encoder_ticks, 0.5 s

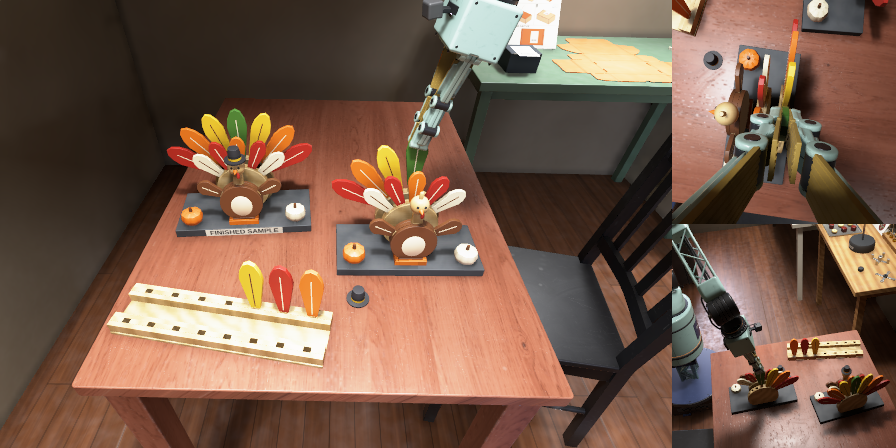R joints 63 28 99 18 48 -76, 453 -665 258, 25 1 -97, 3 -100 0, 6. Torso joints 6. Base. Camera 608 4 616, 0 -76 -65, -100 -1 2
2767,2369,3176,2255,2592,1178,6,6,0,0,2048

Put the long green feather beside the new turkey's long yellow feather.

2768,2378,3190,2265,2570,1166,0,6,0,0,2048
